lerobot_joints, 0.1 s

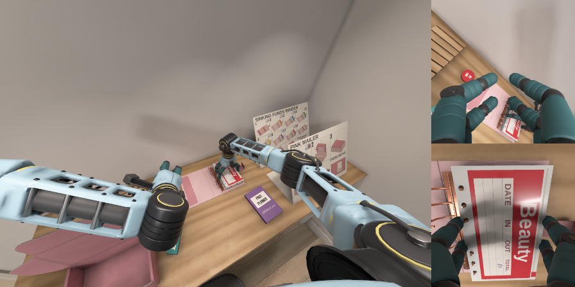R joints 58 29 -73 56 -115 75 -70, 566 -247 829, 0 -2 -100, 11 -99 2, 100, tips 19 -58 132, 19 58 132, -19 58 132, -19 -58 132. L joints 106 18 -108 135 -137 100 80, 429 33 1108, 83 5 -55, 45 -64 62, 14, tips 18 15 131, 19 -15 131, -19 -15 131, -19 15 131. Torso joints 778. Base. Camera 133 -28 1484, 69 -24 -68, -33 -94 0
{"right_j1.pos": 58.2, "right_j2.pos": 28.8, "right_j3.pos": -73.3, "right_j4.pos": 55.5, "right_j5.pos": -114.6, "right_j6.pos": 75.2, "right_j7.pos": -70.0, "right_grip.pos": 89, "right_thumb_x.pos": 18.5, "right_thumb_y.pos": -57.7, "right_thumb_z.pos": 132.0, "right_index_x.pos": 18.6, "right_index_y.pos": 58.3, "right_index_z.pos": 132.2, "right_middle_x.pos": -18.6, "right_middle_y.pos": 58.4, "right_middle_z.pos": 132.2, "right_ring_x.pos": -18.6, "right_ring_y.pos": -57.9, "right_ring_z.pos": 132.2, "left_j1.pos": 106.4, "left_j2.pos": 18.2, "left_j3.pos": -108.2, "left_j4.pos": 134.6, "left_j5.pos": -136.5, "left_j6.pos": 99.6, "left_j7.pos": 79.8, "left_grip.pos": 13, "left_thumb_x.pos": 18.3, "left_thumb_y.pos": 15.4, "left_thumb_z.pos": 131.4, "left_index_x.pos": 18.6, "left_index_y.pos": -15.0, "left_index_z.pos": 131.0, "left_middle_x.pos": -18.6, "left_middle_y.pos": -14.9, "left_middle_z.pos": 130.8, "left_ring_x.pos": -18.6, "left_ring_y.pos": 14.5, "left_ring_z.pos": 131.3, "t1.pos": 778.0, "forward.pos": 0.0, "left.pos": 0.0, "turn_left.pos": 0.0}

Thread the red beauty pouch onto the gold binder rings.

{"right_j1.pos": 58.2, "right_j2.pos": 28.8, "right_j3.pos": -73.2, "right_j4.pos": 55.4, "right_j5.pos": -114.5, "right_j6.pos": 75.1, "right_j7.pos": -70.1, "right_grip.pos": 92, "right_thumb_x.pos": 18.5, "right_thumb_y.pos": -59.8, "right_thumb_z.pos": 131.9, "right_index_x.pos": 18.6, "right_index_y.pos": 60.4, "right_index_z.pos": 132.1, "right_middle_x.pos": -18.6, "right_middle_y.pos": 60.5, "right_middle_z.pos": 132.1, "right_ring_x.pos": -18.6, "right_ring_y.pos": -60.0, "right_ring_z.pos": 132.2, "left_j1.pos": 106.4, "left_j2.pos": 18.2, "left_j3.pos": -108.2, "left_j4.pos": 134.6, "left_j5.pos": -136.5, "left_j6.pos": 99.6, "left_j7.pos": 79.8, "left_grip.pos": 12, "left_thumb_x.pos": 18.3, "left_thumb_y.pos": 15.5, "left_thumb_z.pos": 131.3, "left_index_x.pos": 18.6, "left_index_y.pos": -15.4, "left_index_z.pos": 130.7, "left_middle_x.pos": -18.6, "left_middle_y.pos": -15.2, "left_middle_z.pos": 130.6, "left_ring_x.pos": -18.6, "left_ring_y.pos": 14.7, "left_ring_z.pos": 131.5, "t1.pos": 777.9, "forward.pos": -0.2, "left.pos": -0.1, "turn_left.pos": 0.0}
